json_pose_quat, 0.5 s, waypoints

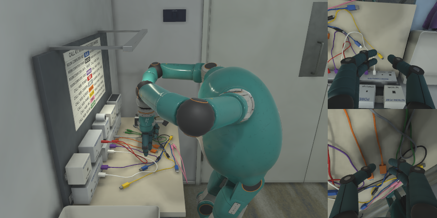R 369 -95 50, -8 -8 -99, -59 -80 11, 28, tips 0 -23 146, 12 22 146, -12 21 147. L 363 238 183, 4 0 -100, 1 100 0, 23, tips 0 20 145, 12 -20 146, -12 -19 147. Base. Camera 284 1058 682, 1 -93 -38, -100 -1 -1
{"right": {"position": [0.369, -0.095, 0.050], "rotation": [0.050, 0.949, -0.311, -0.028], "gripper": 0.028, "thumb": [0.000, -0.023, 0.146], "index": [0.012, 0.022, 0.146], "middle": [-0.012, 0.021, 0.147]}, "left": {"position": [0.363, 0.238, 0.183], "rotation": [0.019, 0.003, 1.000, 0.000], "gripper": 0.023, "thumb": [0.000, 0.020, 0.145], "index": [0.012, -0.020, 0.146], "middle": [-0.012, -0.019, 0.147]}, "base": [0.000, 0.000, 0.000]}

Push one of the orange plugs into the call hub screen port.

{"right": {"position": [0.366, -0.087, 0.050], "rotation": [-0.005, 0.950, -0.311, -0.015], "index": [0.012, 0.021, 0.147]}, "left": {"position": [0.363, 0.237, 0.182], "thumb": [0.000, 0.021, 0.145]}}
